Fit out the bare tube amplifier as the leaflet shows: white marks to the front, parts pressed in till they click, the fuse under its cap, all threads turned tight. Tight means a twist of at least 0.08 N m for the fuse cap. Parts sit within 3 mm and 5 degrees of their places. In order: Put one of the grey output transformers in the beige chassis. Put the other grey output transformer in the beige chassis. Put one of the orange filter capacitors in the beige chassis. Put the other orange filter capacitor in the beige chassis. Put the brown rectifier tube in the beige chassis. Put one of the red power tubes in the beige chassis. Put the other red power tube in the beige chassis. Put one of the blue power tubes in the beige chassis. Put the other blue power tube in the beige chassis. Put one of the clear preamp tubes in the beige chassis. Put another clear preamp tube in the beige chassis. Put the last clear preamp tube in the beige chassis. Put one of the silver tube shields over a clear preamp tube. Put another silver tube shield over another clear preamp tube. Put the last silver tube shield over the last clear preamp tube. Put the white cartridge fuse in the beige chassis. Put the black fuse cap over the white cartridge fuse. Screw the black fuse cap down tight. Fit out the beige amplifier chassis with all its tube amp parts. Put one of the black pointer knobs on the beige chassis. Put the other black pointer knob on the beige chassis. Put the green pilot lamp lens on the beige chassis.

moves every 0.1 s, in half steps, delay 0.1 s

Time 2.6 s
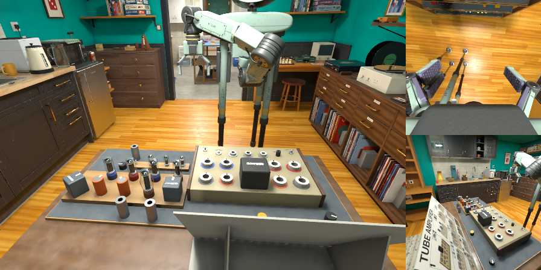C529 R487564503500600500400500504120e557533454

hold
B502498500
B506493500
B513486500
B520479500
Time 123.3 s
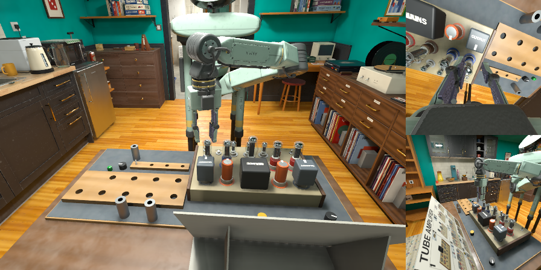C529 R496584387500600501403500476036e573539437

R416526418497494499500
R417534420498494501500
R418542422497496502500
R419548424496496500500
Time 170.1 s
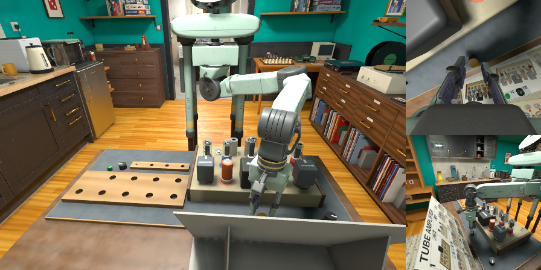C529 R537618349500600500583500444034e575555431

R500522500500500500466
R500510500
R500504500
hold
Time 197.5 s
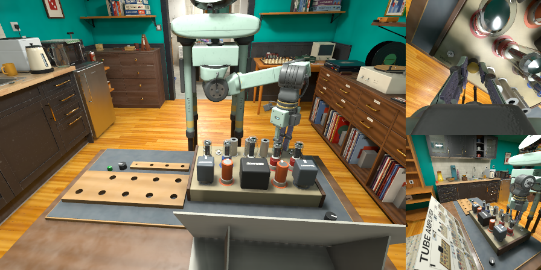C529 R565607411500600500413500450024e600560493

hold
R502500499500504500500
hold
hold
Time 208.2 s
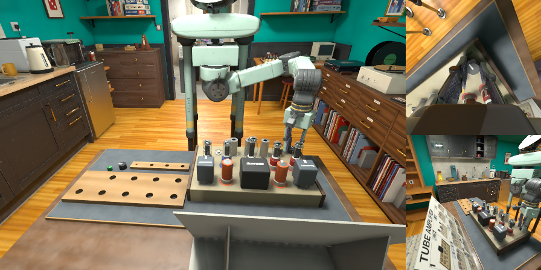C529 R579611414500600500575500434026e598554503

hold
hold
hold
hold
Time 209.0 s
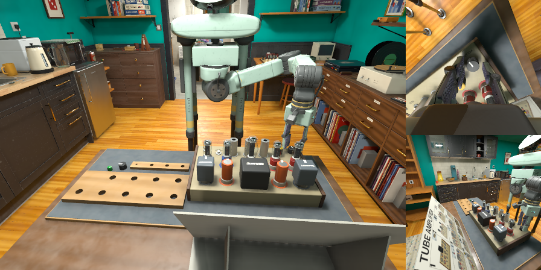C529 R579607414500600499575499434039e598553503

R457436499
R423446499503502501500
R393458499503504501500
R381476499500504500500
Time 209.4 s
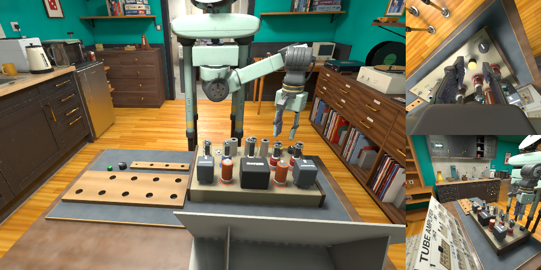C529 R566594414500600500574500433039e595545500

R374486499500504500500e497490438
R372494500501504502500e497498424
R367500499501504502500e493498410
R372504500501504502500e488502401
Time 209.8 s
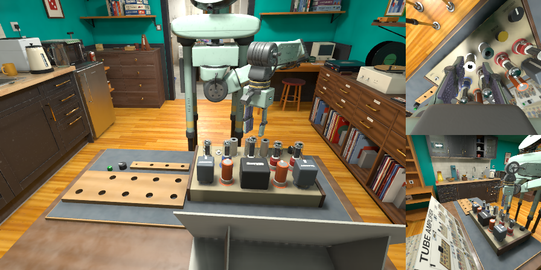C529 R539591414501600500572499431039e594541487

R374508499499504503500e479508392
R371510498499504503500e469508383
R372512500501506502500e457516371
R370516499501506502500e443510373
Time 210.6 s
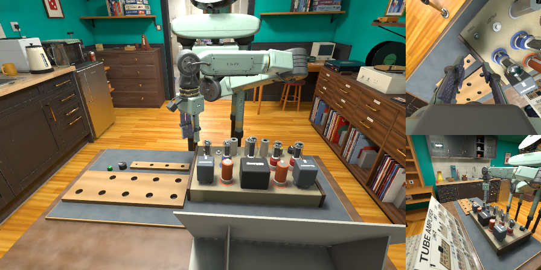C529 R484596413501600500567500426039e574543436

R372526500498504501500e387514411
R371528498498504501500
R371530498499504503500
R376532498499504503500
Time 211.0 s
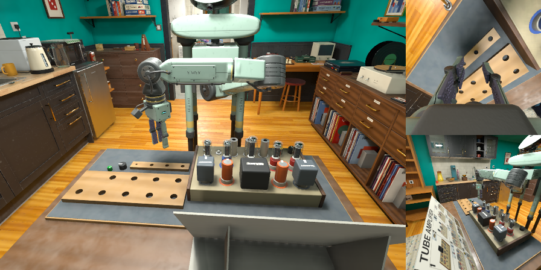C529 R457602413501600500565499424039e549544417

R377536497499504503500
R382540496499504503500
R392544497498504501500
R413544498
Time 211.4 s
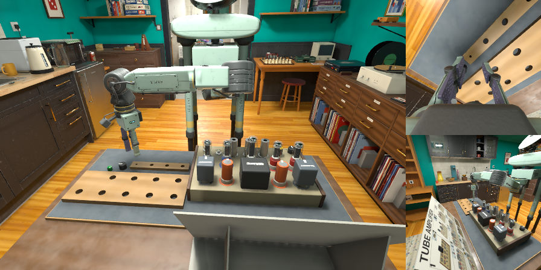C529 R431610413501600501563500422039e524546408

R441542497
R470534498
R489524497
hold
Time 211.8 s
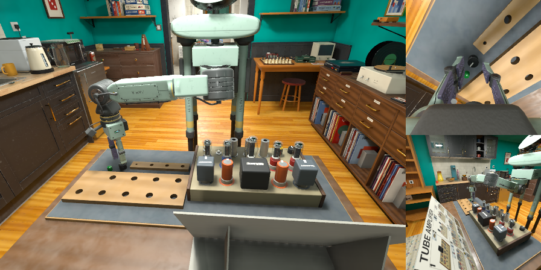C529 R420618413501600500562499422039e509550406

hold
R501500497
hold
hold
R501516502
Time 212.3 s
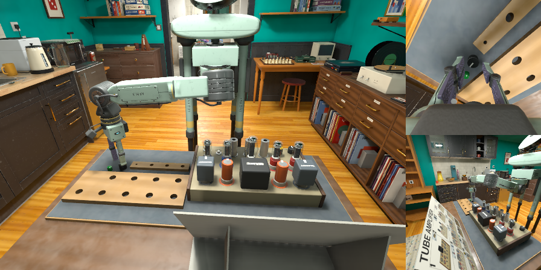C529 R420619412500600500562500422039e509550405

R501532502500498500500
R501532502
R501524502501498502461
R500514500
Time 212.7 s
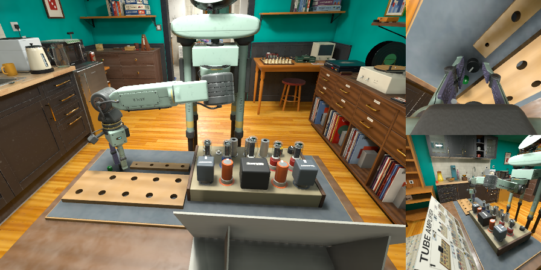C529 R420624413500600500563500422039e509552405

R500506500500500500500
R500500500
hold
hold
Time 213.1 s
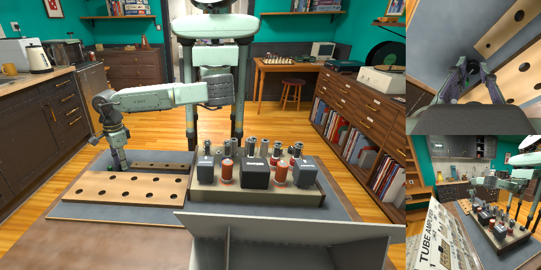C529 R420625413500600500563500422026e509553405

hold
hold
R500498500
R502482499
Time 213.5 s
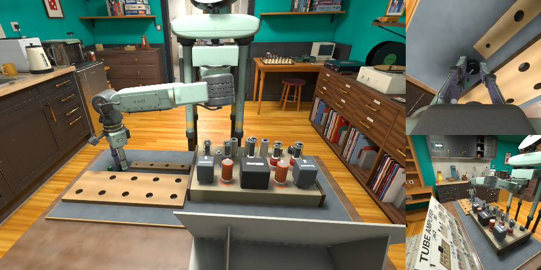C529 R420625413500600500563500422026e509553405

R507464500500504500500
R535450504500518500500
R568444507500532500500
R595444509500550500500e595490511
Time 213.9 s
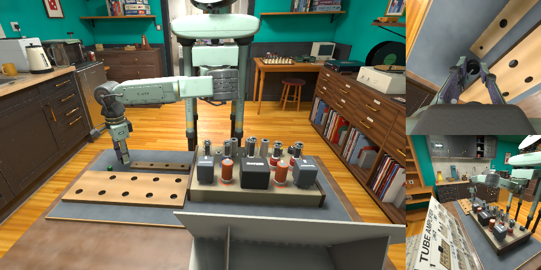C529 R425617413500600500556500417026e513550405

R611452511502564499500
R618460511501574497500
R615468510501578497500
R613472511501580497500
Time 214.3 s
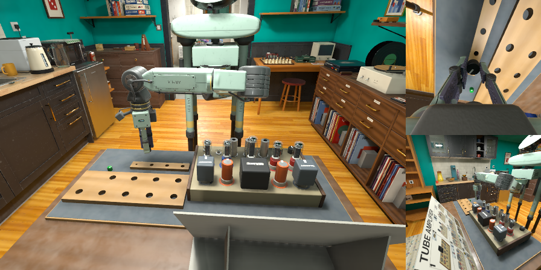C529 R448607415499600499511499401026e536549409

R611476511501578497500
R613480511501580497500e603536546
R615484510503578498500e605514566
R618490511503576498500e609496587
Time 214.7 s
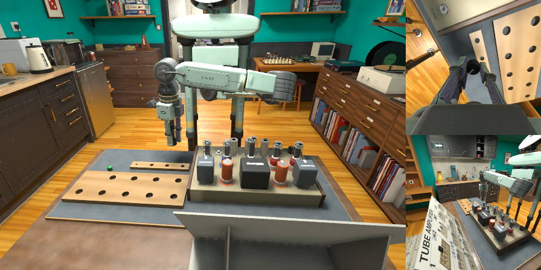C529 R472602418499600499454499411026e559556418

R615496513501570497500e600498595
R598508509499554498500e582508588
R573518506502538499500e560504573
R543524504502522499500e535496549
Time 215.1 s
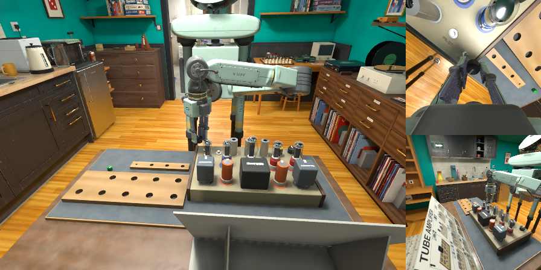C529 R495602420499600499420499440026e580557437

R518524503e513490525
Re504492510
hold
R500500500500500500500
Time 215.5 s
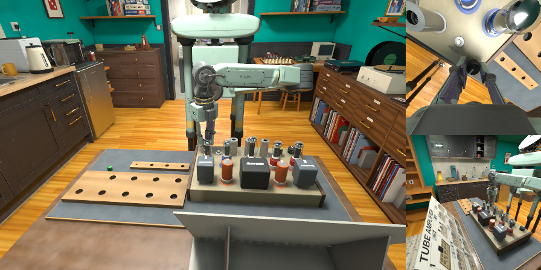C529 R499606421500600500416500445026e585556444

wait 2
R500504500
R502510499500502500500
R502514499
R500512500
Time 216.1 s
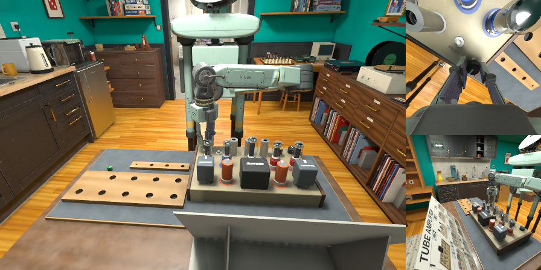C529 R499607421500600500416500446026e585556444

hold
R500504500
hold
hold
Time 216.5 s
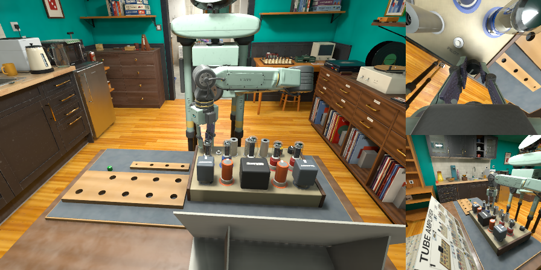C529 R499609421500600500416500446026e585557444

R500506500
R500512500
R500516500
R500514500
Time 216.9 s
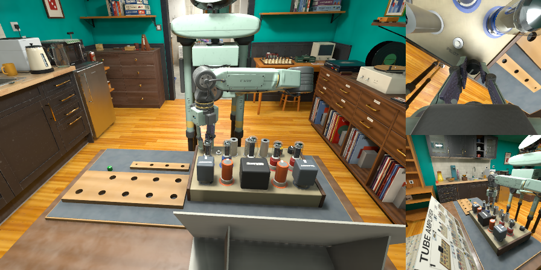C529 R499610421500600500416500446026e586558444

R500512500
R500516500
hold
R500516500
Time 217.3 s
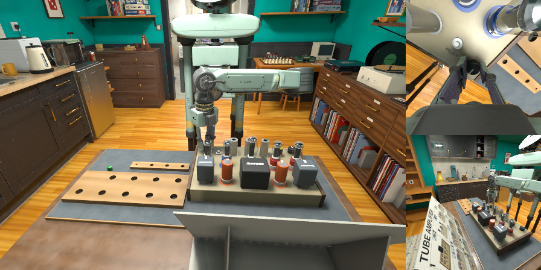C529 R499611421500600500416500446026e586558444

hold
R500514500
R500506500
R500498500
R500496500
hold
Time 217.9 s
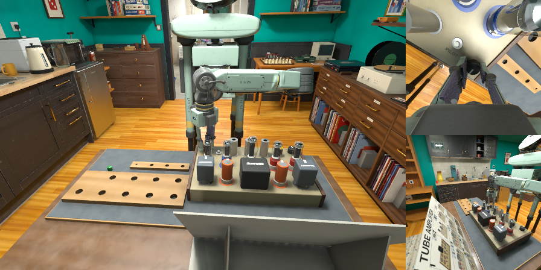C529 R499611421500600500416500446026e586558444

hold
R500500500500500500500
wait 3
R500500500500500500513
hold
hold
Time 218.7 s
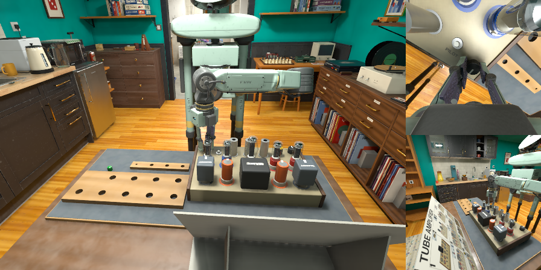C529 R499611421500600500416500446026e586558444

hold
hold
hold
R500492500
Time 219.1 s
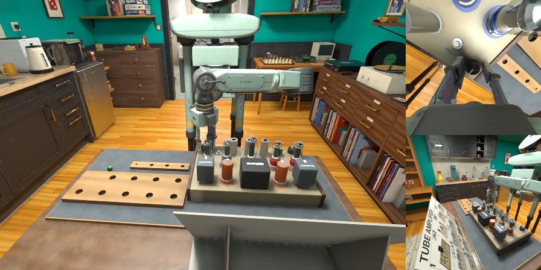C529 R499611421500600500416500446039e586558444

R500474500
R494458499
R479454497
R454462494502502499500
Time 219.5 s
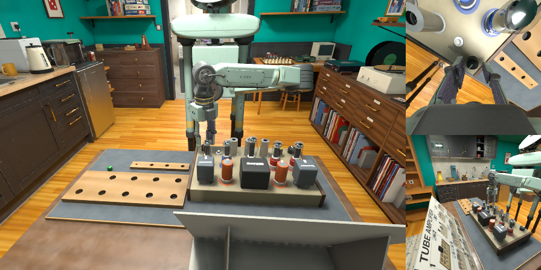C529 R498604420500600500416499446039e585556444

R418476490502506499500
R390488487500510500497
R376498486500510500500
R373506486498510501495
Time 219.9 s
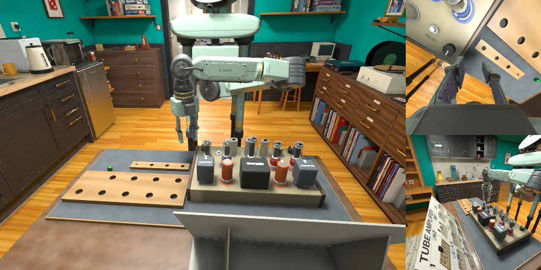C529 R479600418501600501413501450036e571548431

R370510485498512501500
R373514486499512503500
R374520485499512503500
R374524485499512503496
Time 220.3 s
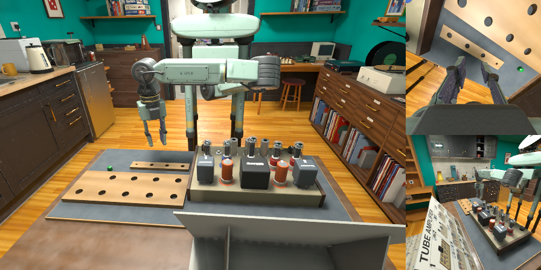C529 R452602415501600501409501458033e545544414

R374528485498512501500
R377532485498512501500
R379538484498510504500
R394542486498508504500
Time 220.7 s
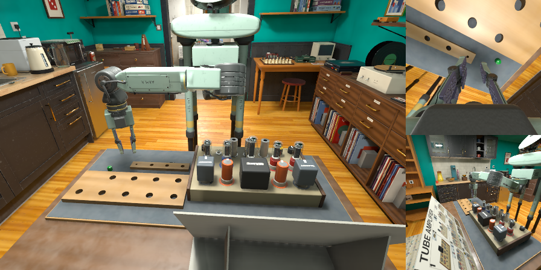C529 R425608412501600501406502466029e518547407

R417544488499506503500
R440542491499504503500
R471536495
R492526498
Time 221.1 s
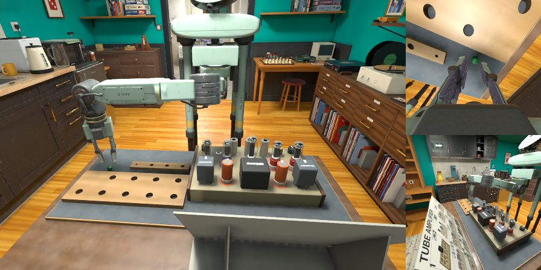C529 R409617410501600501405501469029e499553405

hold
hold
hold
R500516500
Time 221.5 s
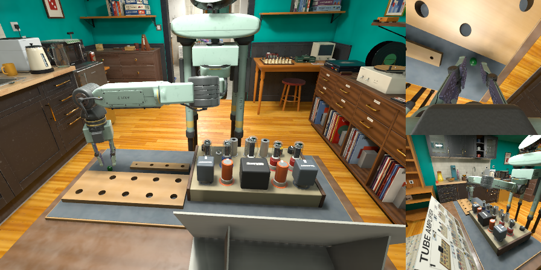C529 R408619410500600500405500469029e499554405

R500530500
R500534500
R500524500500500500471
R501512502
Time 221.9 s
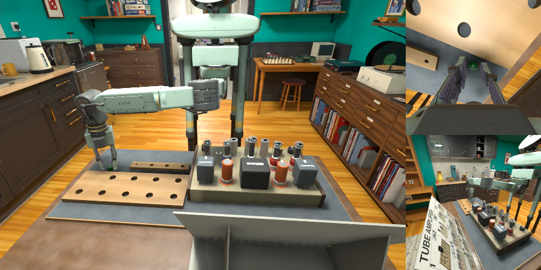C529 R408625409500600500405500469029e499557405

hold
hold
hold
hold
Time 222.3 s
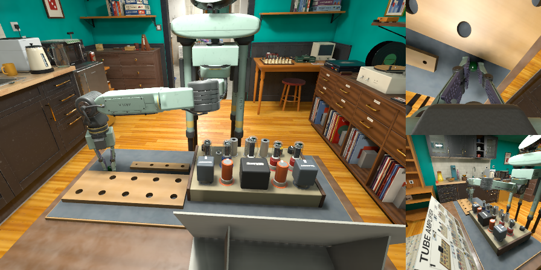C529 R409626410500600500405500469016e499557404

hold
hold
R500498500
R504484500
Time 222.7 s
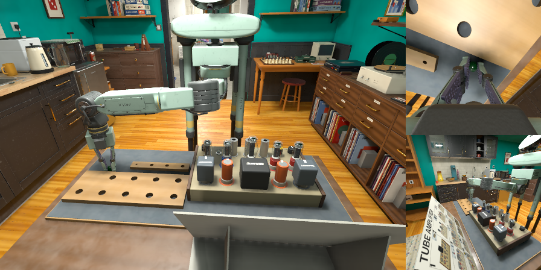C529 R409626410500600500405500469016e499557404

R517466501500498500500
R552452503500494500500
R585448503500488500500
R609452504500482500500
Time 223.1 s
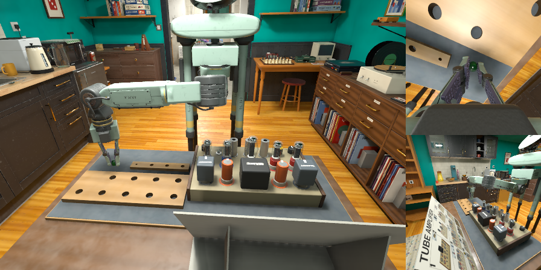C529 R416618410500600500406500466015e504554405

R619458505502480499500
R624464505501478497500
R631466505502474496500e626502527
R627470507503474498500e623516534
